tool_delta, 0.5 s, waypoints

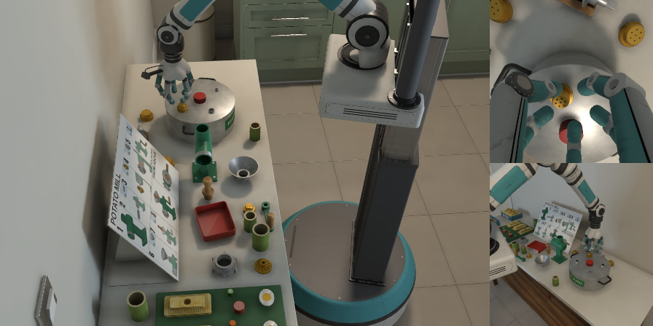R -222 1223 1538, 0 100 0, 38 0 92, 45, tips 0 -30 146, 27 -12 146, 20 23 146, -14 26 146, -28 -11 146. Base. Camera 1380, 0 71 71, 100 -1 0

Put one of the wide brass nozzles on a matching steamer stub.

R551506501500500388525t500488500i514499500m506512500r489508500l487498500 B500500500
